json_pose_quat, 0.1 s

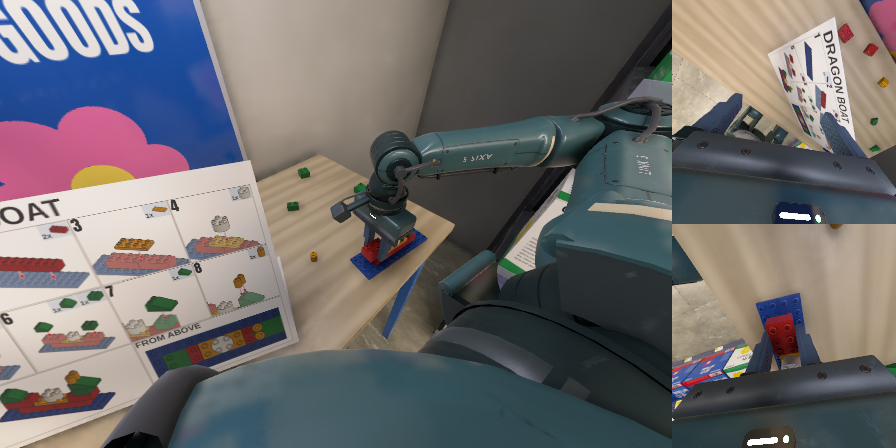R 305 -277 45, 0 0 -100, 100 6 0, 31. L 355 268 356, 0 1 -100, 65 -76 -1, 110. Base. Head -33 45. Camera 98 -44 414, 60 -39 -70, -54 -84 0
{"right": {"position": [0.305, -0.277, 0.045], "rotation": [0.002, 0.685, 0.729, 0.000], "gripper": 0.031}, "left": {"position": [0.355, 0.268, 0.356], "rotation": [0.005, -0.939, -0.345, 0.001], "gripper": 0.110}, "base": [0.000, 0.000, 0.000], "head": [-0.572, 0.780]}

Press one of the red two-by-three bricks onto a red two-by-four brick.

{"right": {"position": [0.305, -0.277, 0.038], "gripper": 0.000}, "head": [-0.570, 0.779]}
